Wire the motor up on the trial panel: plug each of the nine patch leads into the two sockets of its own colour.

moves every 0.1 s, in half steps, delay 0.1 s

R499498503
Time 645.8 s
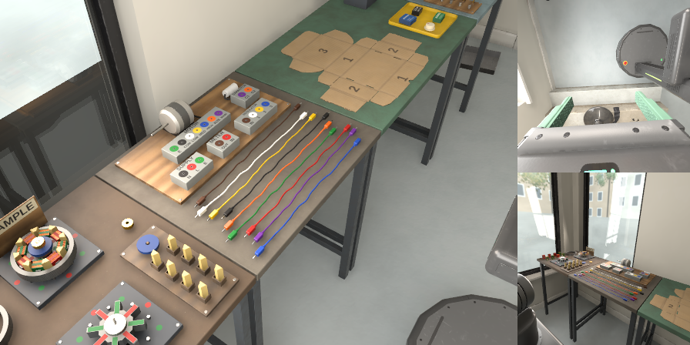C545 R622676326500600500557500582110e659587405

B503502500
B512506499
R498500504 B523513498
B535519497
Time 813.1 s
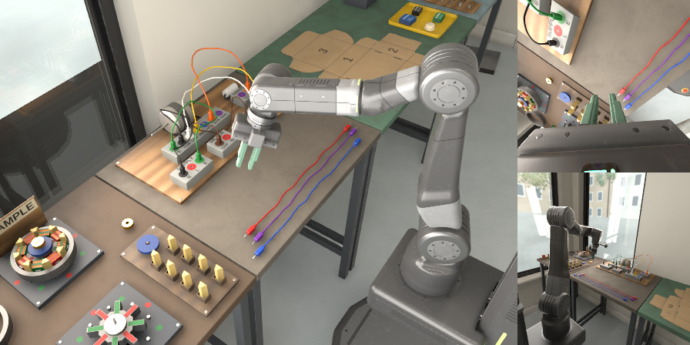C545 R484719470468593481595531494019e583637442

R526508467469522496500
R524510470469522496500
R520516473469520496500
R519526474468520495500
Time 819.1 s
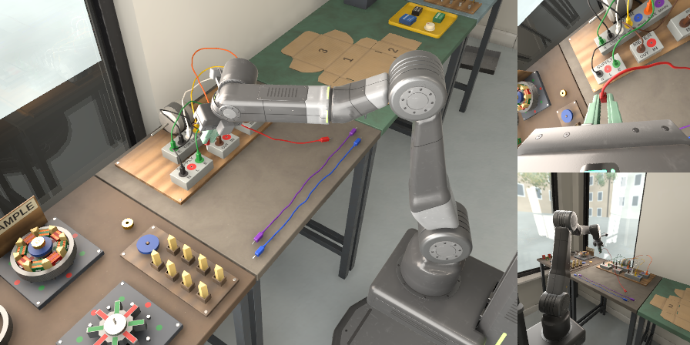C545 R459709487458588523580524554011e569641443

R482492528531478504500
R481496526531478504500
R480520527529480505500
R478546529528480506500
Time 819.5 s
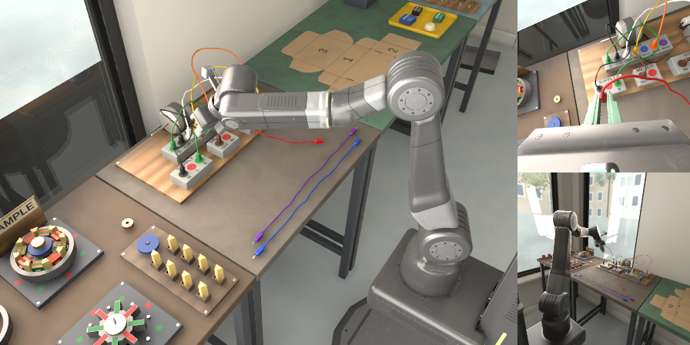C545 R454710493451580535570512571011e567642443

R479568523522484505500
R484580515517488504500
R485586510514490503500
R485582510511492502500
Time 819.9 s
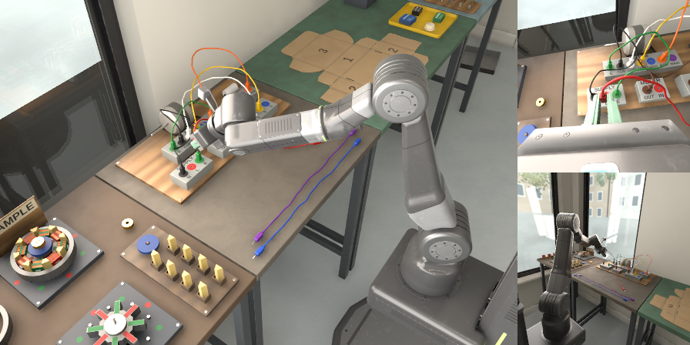C545 R450727497445573540562503578011e559645445

R483572514508494502500
R479560516507496503500
R479538516
R483518514
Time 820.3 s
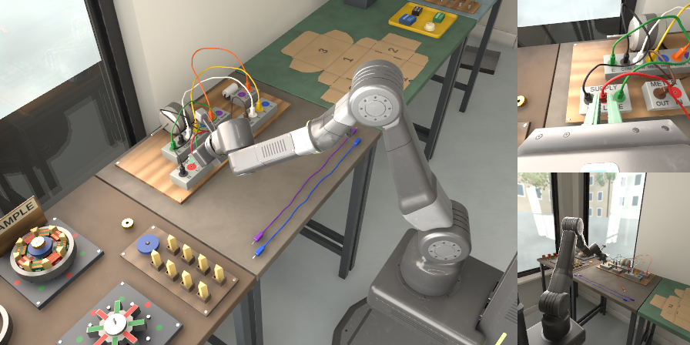C545 R445740500443571542559500580011e550650449

R492504510
hold
hold
hold
R502498499
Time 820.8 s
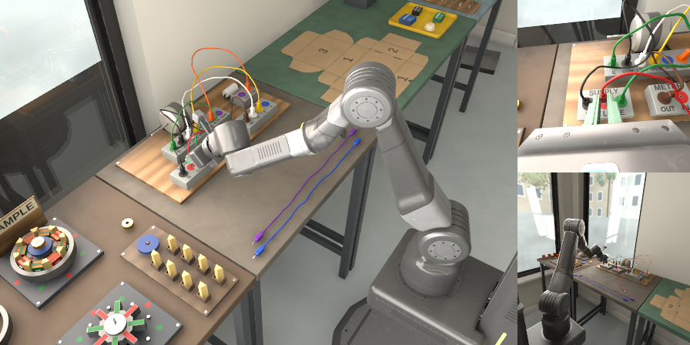C545 R444741502443571542559500580011e549651449

R502500499
R502510499
R503518501
R503514501500498500500
hold
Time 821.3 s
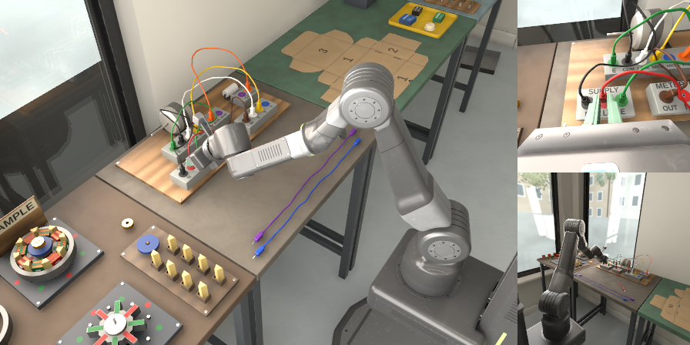C545 R444743502443570542559500581011e548651450

hold
R500516500
R502526499
R502530499
